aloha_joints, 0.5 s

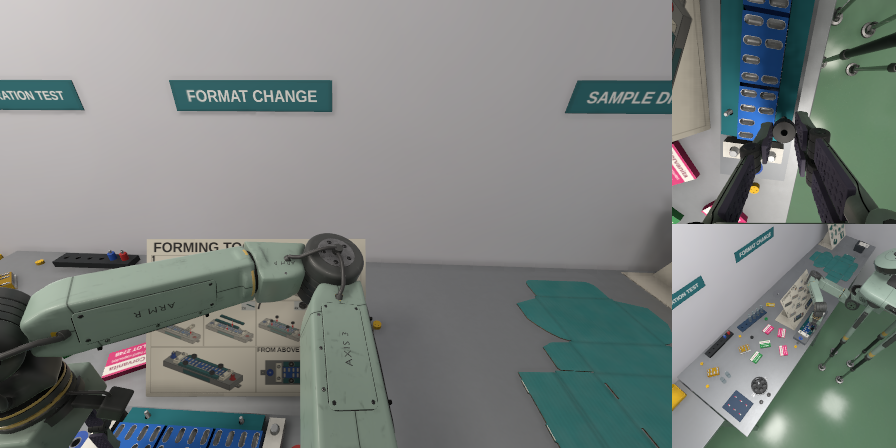R joints -8 99 -72 124 -73 100 -150, 346 355 90, 0 0 -100, -97 -26 0, 24. Torso joints 604. Base. Camera 246 15 539, 86 14 -49, 16 -99 0
[-0.138, 1.720, -1.261, 2.169, -1.266, 1.737, -2.615, 0.20, 0.604, 0.000, 0.000, 0.000]

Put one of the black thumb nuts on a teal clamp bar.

[-0.133, 1.694, -1.303, 2.191, -1.310, 1.711, -2.611, 0.17, 0.604, 0.000, 0.000, 0.000]
